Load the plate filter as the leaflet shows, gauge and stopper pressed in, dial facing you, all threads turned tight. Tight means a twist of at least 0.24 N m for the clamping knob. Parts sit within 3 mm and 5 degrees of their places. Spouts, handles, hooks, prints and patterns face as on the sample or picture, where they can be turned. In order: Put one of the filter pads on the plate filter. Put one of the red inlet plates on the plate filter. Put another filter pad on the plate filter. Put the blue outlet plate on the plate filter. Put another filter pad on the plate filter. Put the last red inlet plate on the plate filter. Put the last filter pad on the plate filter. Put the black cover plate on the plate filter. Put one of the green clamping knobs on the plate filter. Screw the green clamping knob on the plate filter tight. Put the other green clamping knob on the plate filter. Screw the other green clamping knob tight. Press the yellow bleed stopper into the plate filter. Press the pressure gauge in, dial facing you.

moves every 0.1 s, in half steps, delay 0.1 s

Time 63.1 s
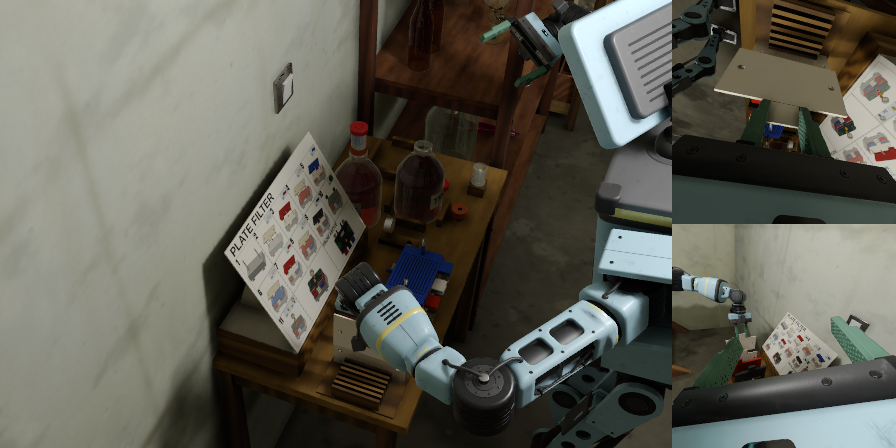C545 R583740610419507441445456571110e676791668 L515828509513593535408498539035e555776429

L517462524491516518500
L520480531490518524500
L523488534489520526500
L524496535488522528500
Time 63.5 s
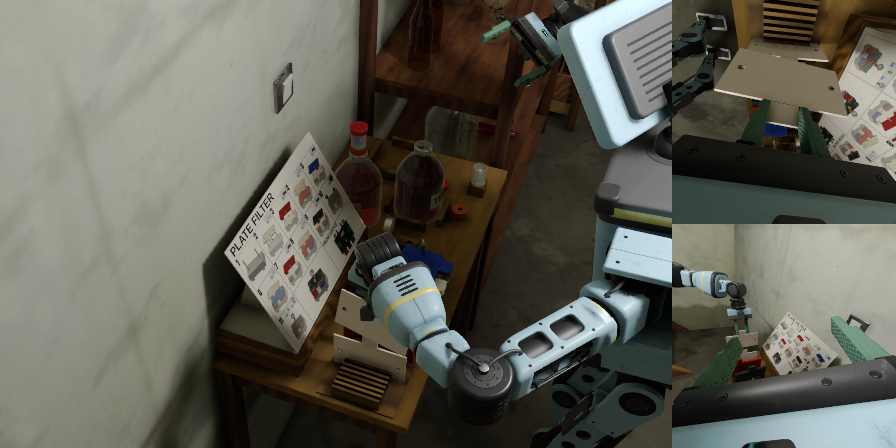C545 R583740610419507441445456571110e676791668 L519820515502596528414487550035e553771430

L524498535488522528500
L524498535488522528500
L524500535488522528500
L524502535488522528500
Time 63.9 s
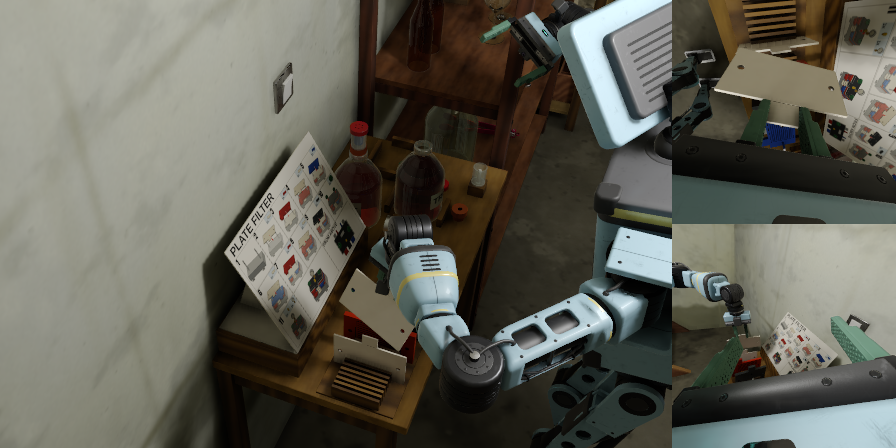C545 R583740610419507441445456571110e676791668 L524820523485597520428476565035e550770436

L523504537488520528500
L523506537488520528500
L523506537488522528500
L524510535488522528500e482498547
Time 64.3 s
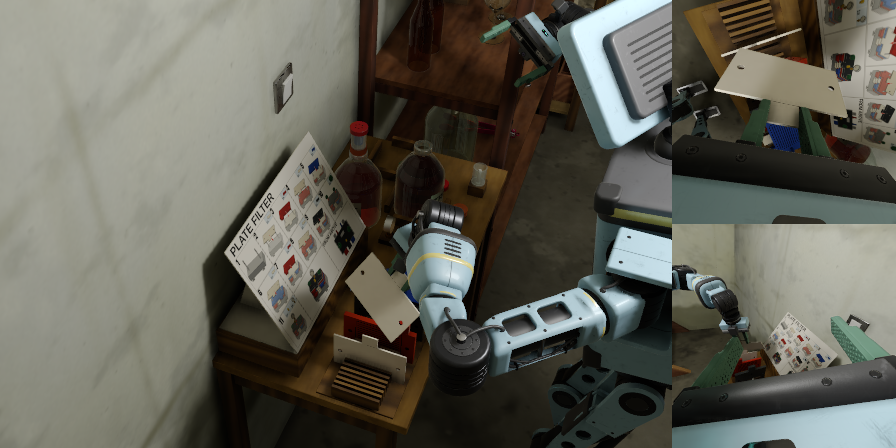C545 R583740610419507441445456571110e676791668 L530821530468593515445469578035e546771444

L525514538489522526500e483498550
L525520538489522526500
L525522538488520528500
L523526537488520528500
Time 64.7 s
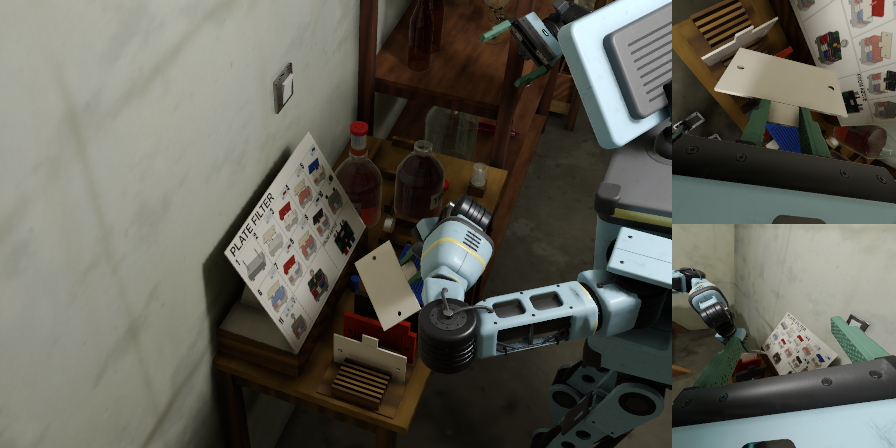C545 R583740610419507441445456571110e676791668 L535824539451586514466466588035e543771455

L525528538488522528500
L525530538488522528500
L525530538488522528500
L525530538488522528500
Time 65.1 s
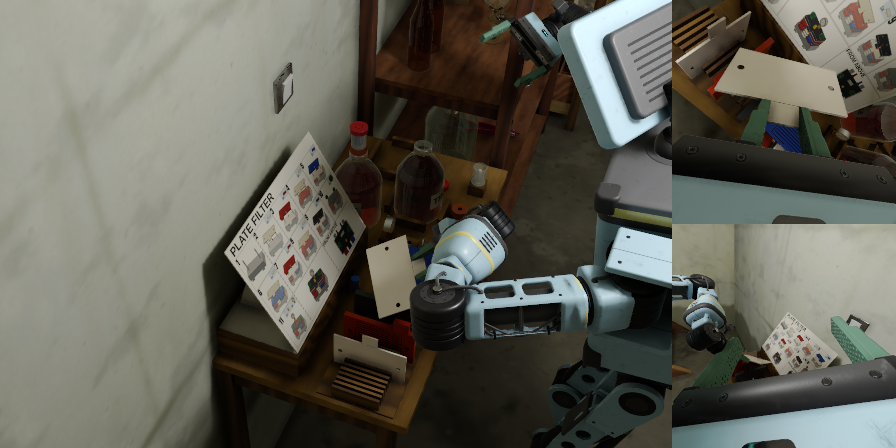C545 R583740610419507441445456571110e676791668 L541830547436575516488470595035e541775469

L525528538488522528500
L526528541488522528500
L526528541488520528500
L527528539488520528500
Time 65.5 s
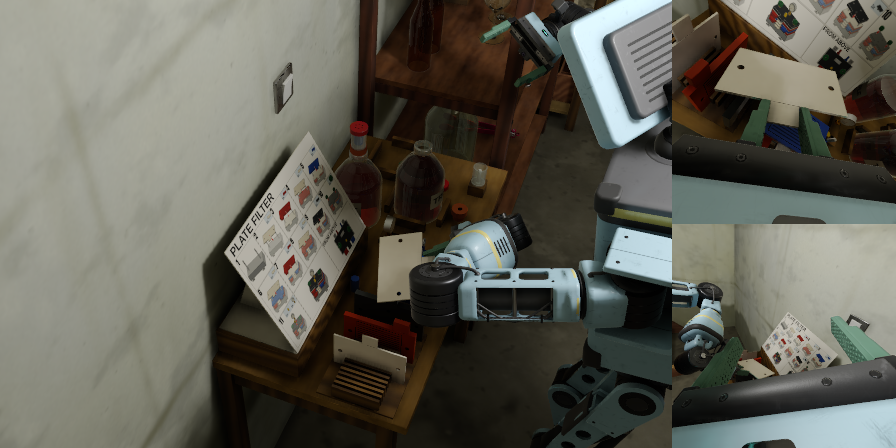C545 R583740610419507441445456571110e676791668 L547837556424562521509478597035e542780485

L527528539488522528500
L528532542488522528500e523516573
L527536539489520526500
L524534533491518522500
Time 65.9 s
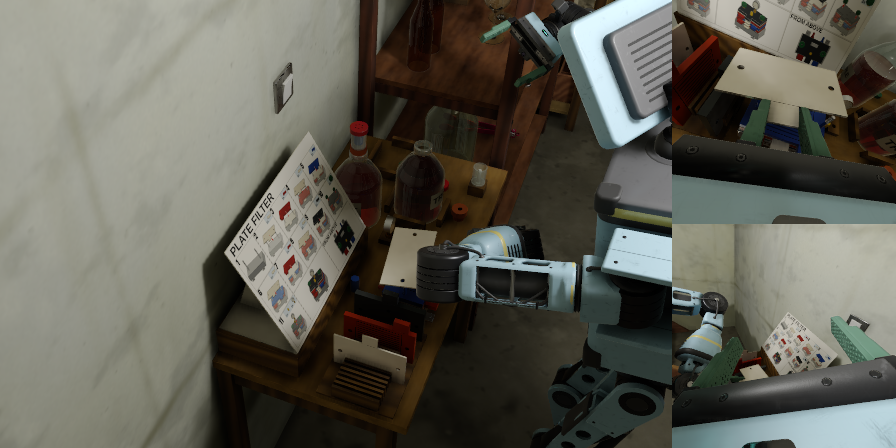C545 R583740610419507441445456571110e676791668 L553844565417547529528491596035e546784501

L520530526492516519500
L511522517496510512500
L505514507498504504500
hold
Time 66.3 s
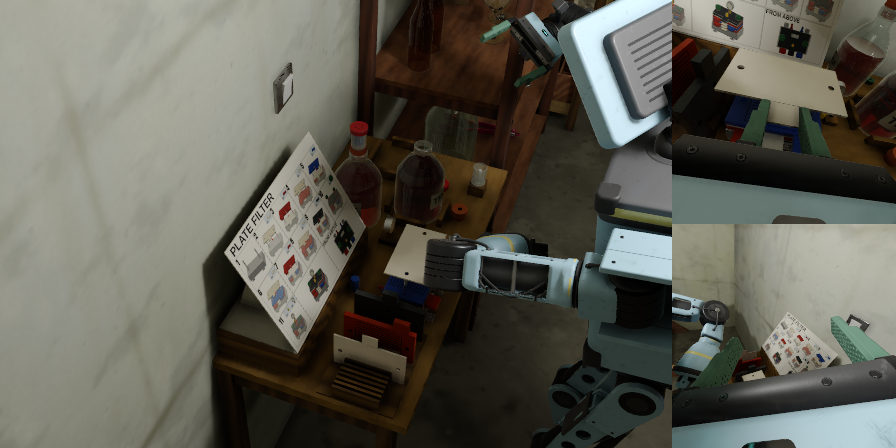C545 R583740610419507441445456571110e676791668 L556849570415539535537499593035e551788510

L500502500
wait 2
L500504500
L500508500
L499512502499500502500
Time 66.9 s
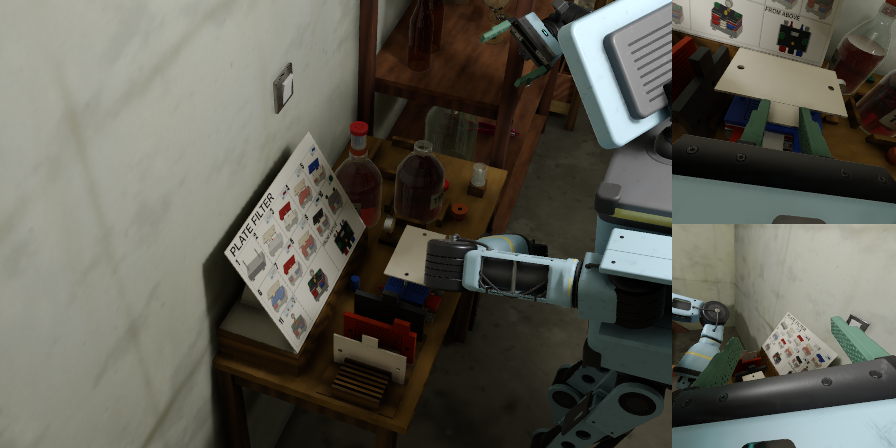C545 R583740610419507441445456571110e676791668 L556850570415539535537499593035e551789510

L499514502
L500514500
L500512500
L500508500
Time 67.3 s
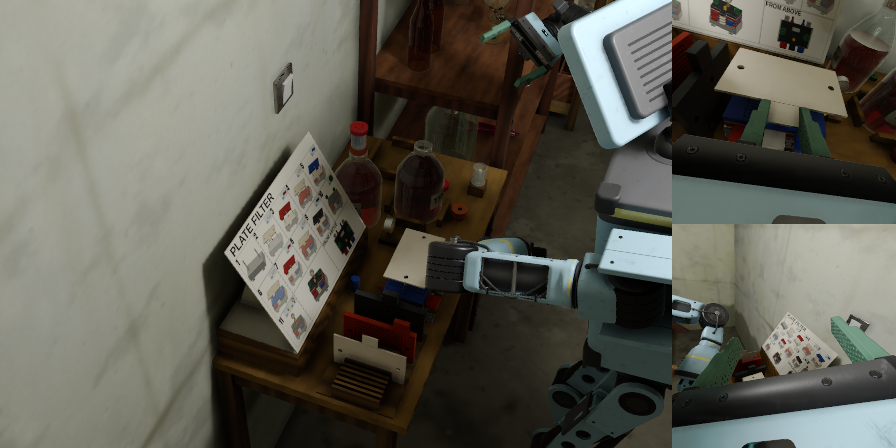C545 R583740610419507441445456571110e676791668 L556853570414539534537500593035e552791511

L500506500
hold
hold
hold
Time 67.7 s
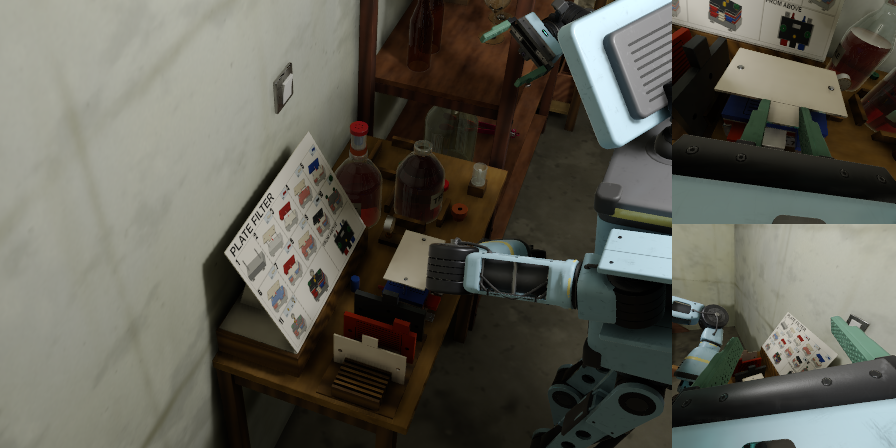C545 R583740610419507441445456571110e676791668 L556855570414539535537500593035e553792511

L501512498496500507500
L503524499495500513500
L504538502497500510500
L502542501
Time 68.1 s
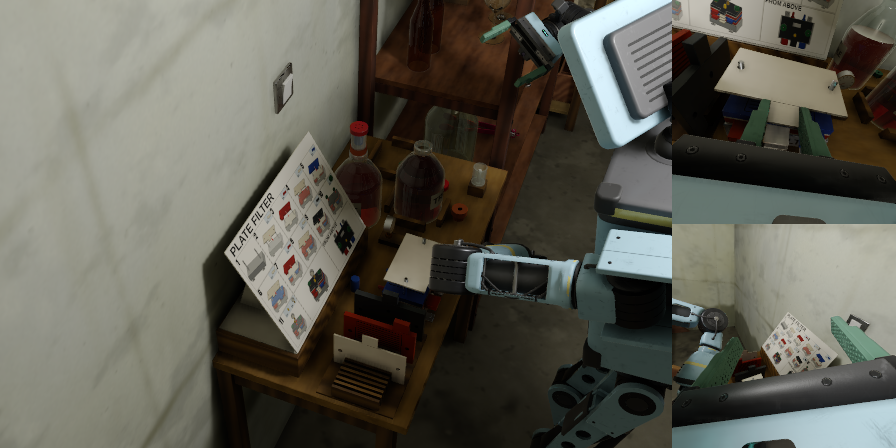C545 R583740610419507441445456571110e676791668 L556858570412534534537504593035e554794513

L499532497502500496500e506530485
L498518499503500490500e496522473
L498512499503500490500
L500512500504500493500
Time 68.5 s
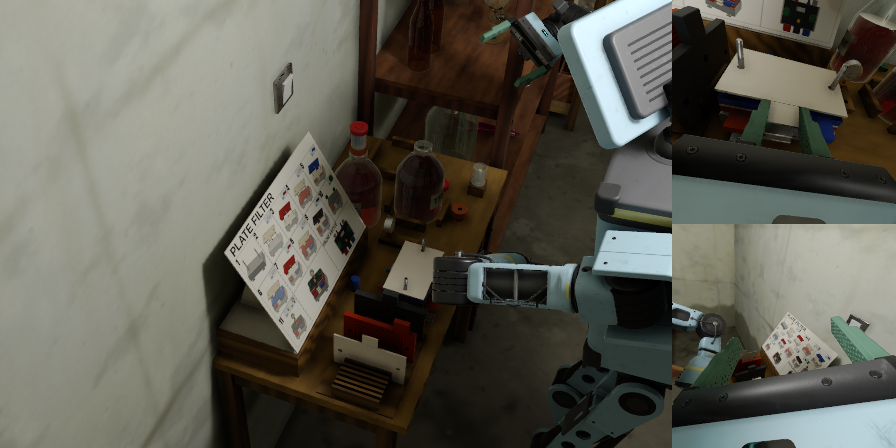C545 R583740610419507441445456571110e676791668 L556864570414537534537502593035e556800511

L500510500
L500506500501500498510
L500504500500500500505
L498500499500500500500
